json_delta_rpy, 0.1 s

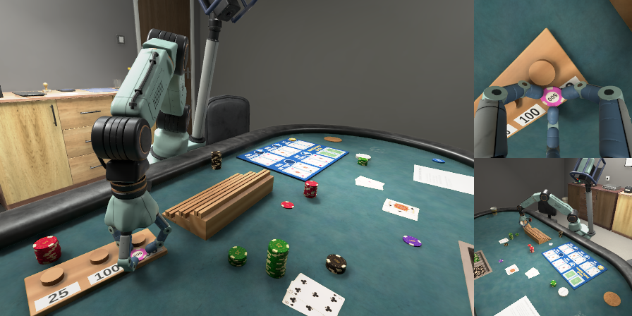R 384 -444 772, 0 1 -100, 98 17 0, 31, tips 0 -25 132, 20 11 132, -20 12 132. Base. Camera 776 -656 1148, -55 76 -35, 80 60 5

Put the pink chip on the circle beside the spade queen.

{"arm": {"position": {"x": 0.0, "y": 0.0, "z": 3.5}, "grip": 0.11}}
